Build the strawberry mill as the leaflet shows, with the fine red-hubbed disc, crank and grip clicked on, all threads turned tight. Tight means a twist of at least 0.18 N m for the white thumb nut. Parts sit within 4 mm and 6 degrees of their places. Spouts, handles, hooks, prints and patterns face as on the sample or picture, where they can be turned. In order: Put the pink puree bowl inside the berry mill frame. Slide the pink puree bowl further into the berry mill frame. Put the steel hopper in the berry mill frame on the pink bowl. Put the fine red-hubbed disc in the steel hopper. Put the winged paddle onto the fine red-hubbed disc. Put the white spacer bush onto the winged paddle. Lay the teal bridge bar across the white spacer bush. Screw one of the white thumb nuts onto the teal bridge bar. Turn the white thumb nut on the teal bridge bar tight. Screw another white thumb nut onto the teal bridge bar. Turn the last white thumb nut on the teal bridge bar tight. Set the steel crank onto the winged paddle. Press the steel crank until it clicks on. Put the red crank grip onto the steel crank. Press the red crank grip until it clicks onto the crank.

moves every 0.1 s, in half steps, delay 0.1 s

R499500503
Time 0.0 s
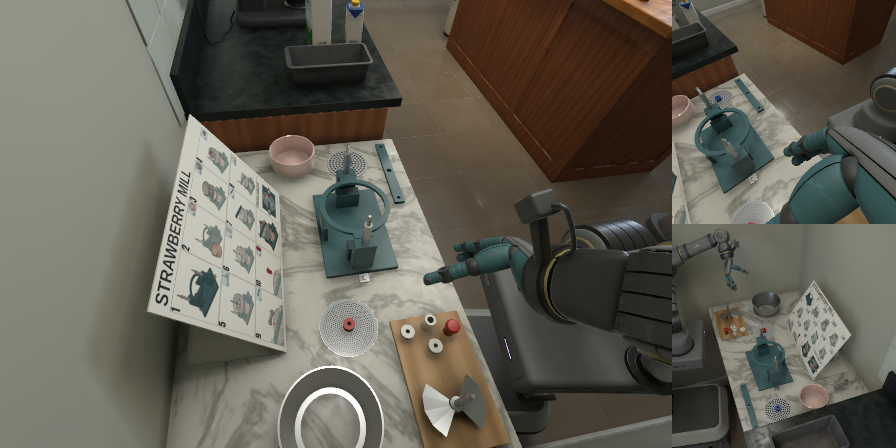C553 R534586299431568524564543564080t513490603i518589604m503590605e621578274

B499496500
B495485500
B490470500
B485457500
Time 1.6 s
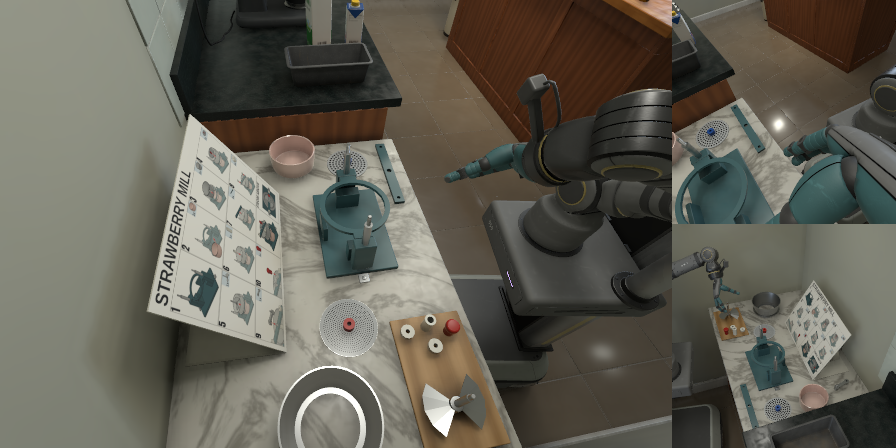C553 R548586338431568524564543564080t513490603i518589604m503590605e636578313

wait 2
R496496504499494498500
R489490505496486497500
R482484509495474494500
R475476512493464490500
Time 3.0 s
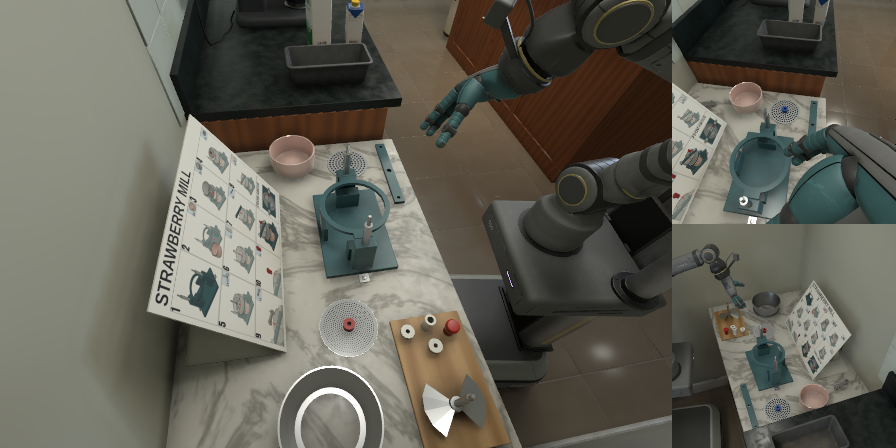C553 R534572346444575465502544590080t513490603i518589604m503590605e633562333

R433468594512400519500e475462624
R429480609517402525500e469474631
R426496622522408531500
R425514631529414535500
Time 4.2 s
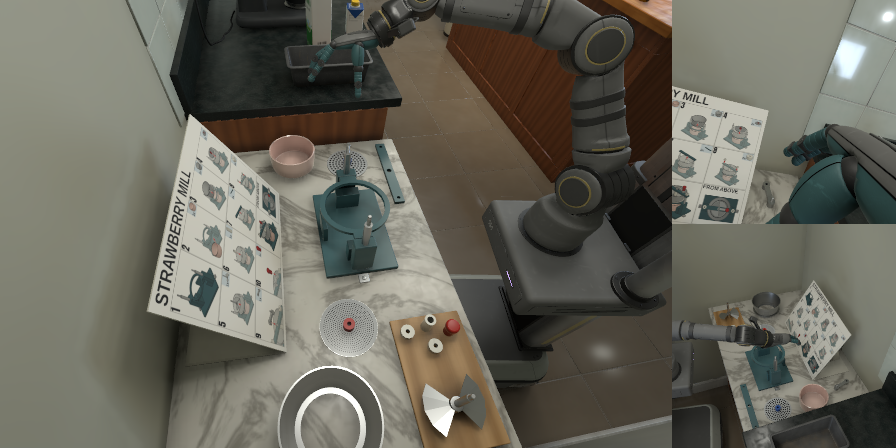C553 R498596409469586460405475519080t513490603i518589604m503590605e611569400

R453652590547478523500e464578567
R461646575546480520500e468576556
R470638562541484515500e471570546
R476624550537486511500
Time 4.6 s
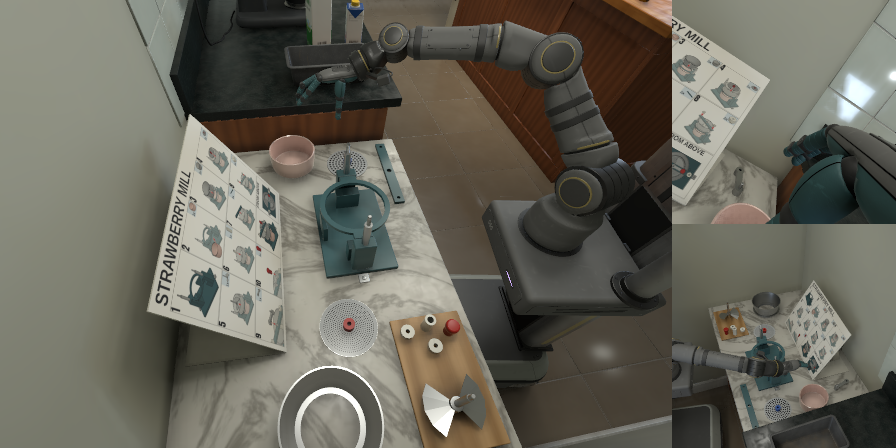C553 R491618422463590476407462501080t513490603i518589604m503590605e606579408

R484610539532490506500
R487590529527492505500
R492568520520494504500
R496544513514496502500
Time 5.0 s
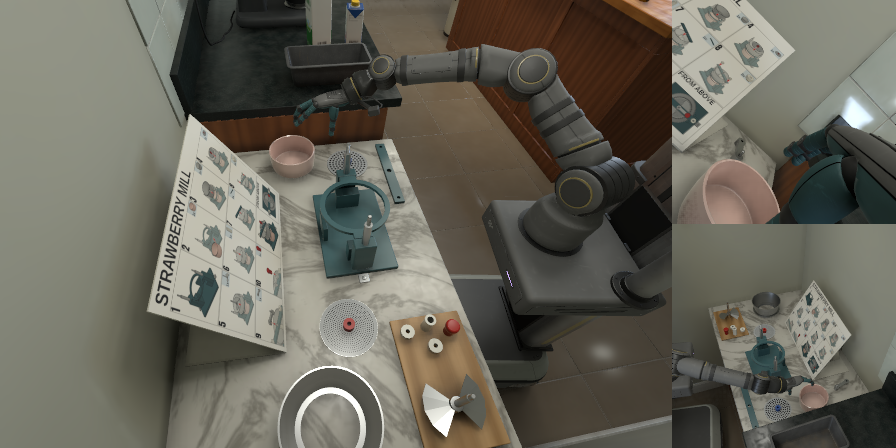C553 R488637429460591491410459487080t513490603i518589604m503590605e602591414

hold
R499508503
hold
hold
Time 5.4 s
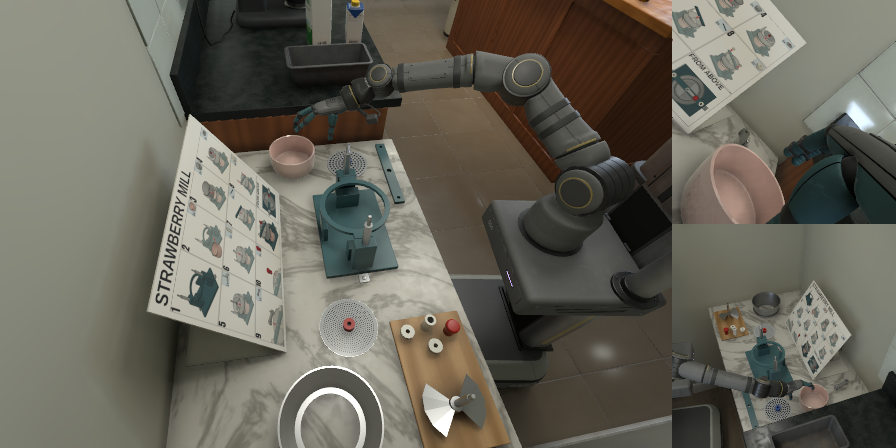C553 R488640430460591494410459485080t513490603i518589604m503590605e602592415

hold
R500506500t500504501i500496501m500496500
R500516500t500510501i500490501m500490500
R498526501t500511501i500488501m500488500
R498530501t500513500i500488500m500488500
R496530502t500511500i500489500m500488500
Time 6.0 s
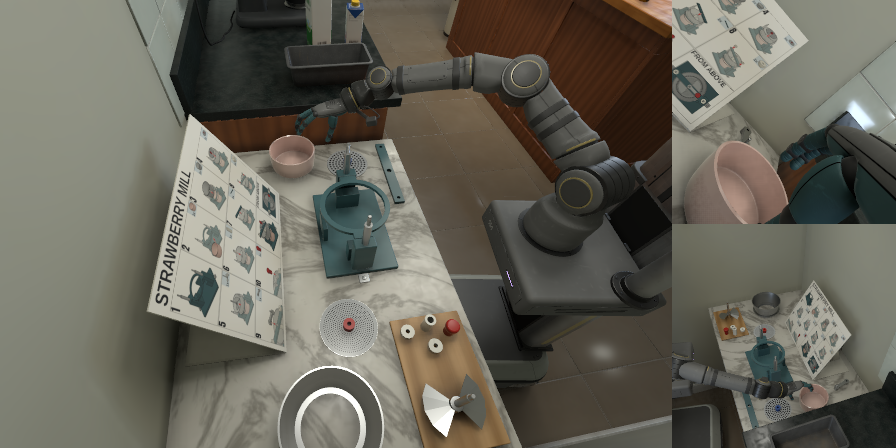C553 R487642431460591494410459485069t513498605i518579606m503581605e602593416

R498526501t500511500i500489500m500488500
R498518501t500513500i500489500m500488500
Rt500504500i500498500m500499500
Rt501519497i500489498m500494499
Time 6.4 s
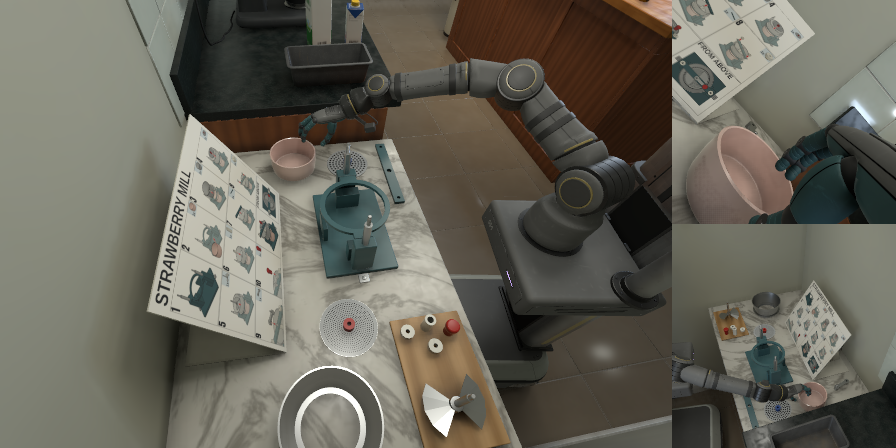C553 R487647431460591494410459485041t513512605i518566606m503566605e601596416

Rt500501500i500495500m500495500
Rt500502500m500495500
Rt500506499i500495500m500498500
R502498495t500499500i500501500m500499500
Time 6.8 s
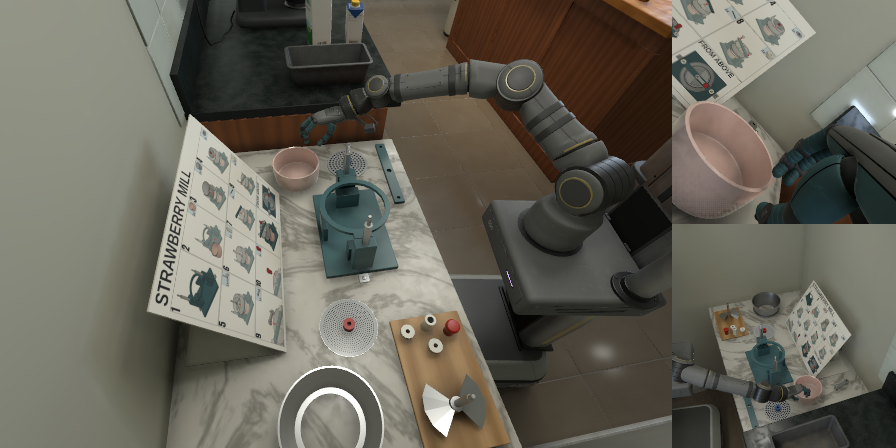C553 R487647431460591494410459485028t513519604i518559605m504561605e601596416

R506498481
R512498465t500496501i500503500
R517498445
R519498439
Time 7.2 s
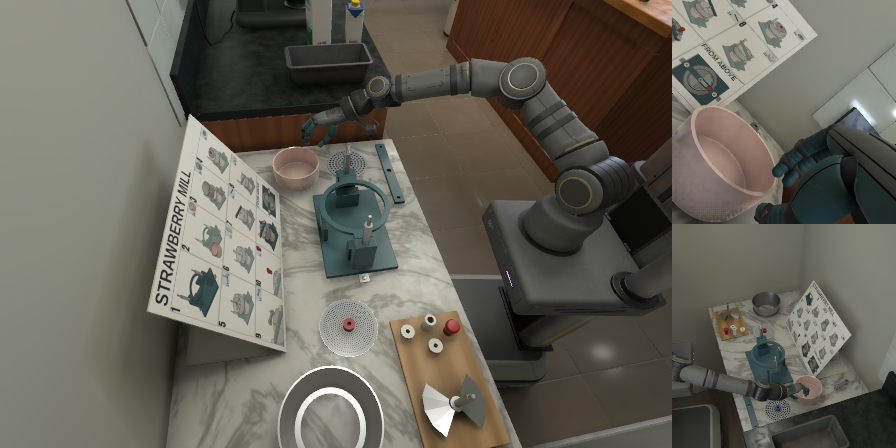C553 R488647427460591494410459485028t513519604i518560605m504560605e603593417

R517496445
R512498461
R507498479
hold
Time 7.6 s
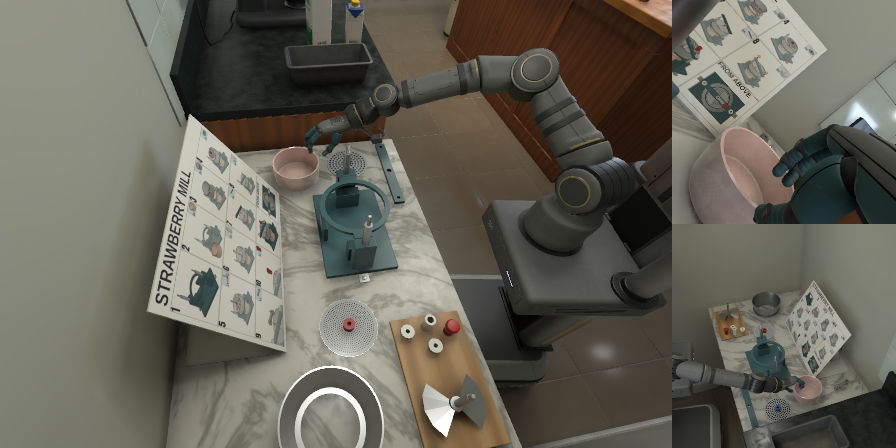C553 R491647419460591494410459485028t513519605i518560605m504560605e606590416

hold
hold
R502506499
R504514498
R504528498497500499500
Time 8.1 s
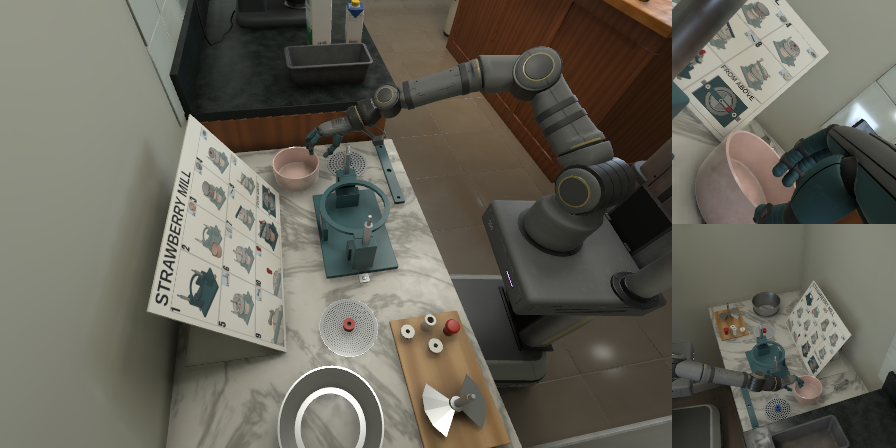C553 R491647418460591494410459485028t513519605i518560605m504560605e606589416

R504538498
R504544498
R502546499500500500500t500504500i500497500m500497500
R502538499t500506500i500495500m500495500
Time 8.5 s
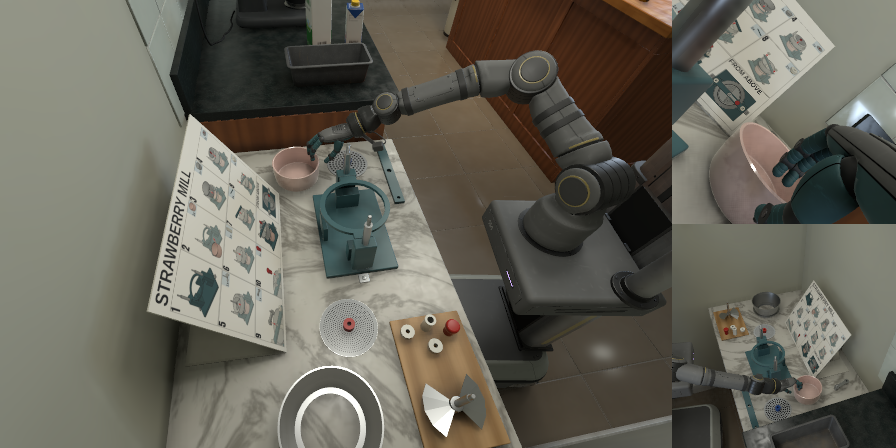C553 R492652418460591493410459486028t513519605i518560605m504560605e606593418

R500526500t500506500m500495500
R499514498i500495500m500495500
Rt501510497i500494498m500497499
Rt502520492i499487495m500494497
